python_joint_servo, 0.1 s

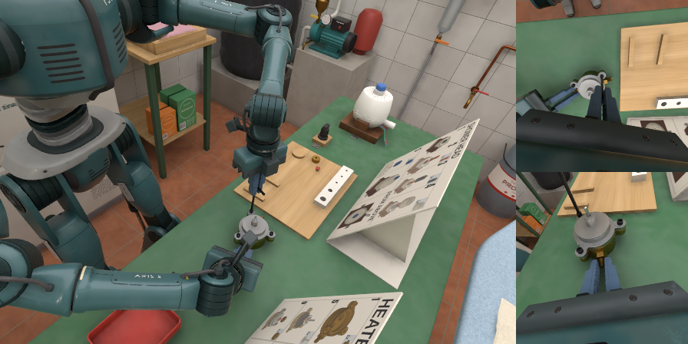R joints 48 23 -67 62 -71 59 -84, 495 -10 18, -10 79 -60, 99 13 0, 11. L joints 86 29 -99 97 -95 79 -138, 459 91 129, 1 -1 -100, 45 89 0, 4. Torso joints 460. Base. Camera 640 -383 652, -26 68 -68, 88 46 12
right.servo_j([0.841, 0.393, -1.164, 1.083, -1.242, 1.035, -1.464])
right.gripper.move(0.011)
left.servo_j([1.498, 0.500, -1.721, 1.687, -1.664, 1.381, -2.412])
left.gripper.move(0.004)
torso.move(0.460)
base.move(0.000, 0.000, 0.000)

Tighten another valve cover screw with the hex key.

right.servo_j([0.841, 0.394, -1.164, 1.086, -1.242, 1.036, -1.463])
right.gripper.move(0.000)
left.servo_j([1.511, 0.504, -1.718, 1.696, -1.655, 1.388, -2.587])
left.gripper.move(0.000)
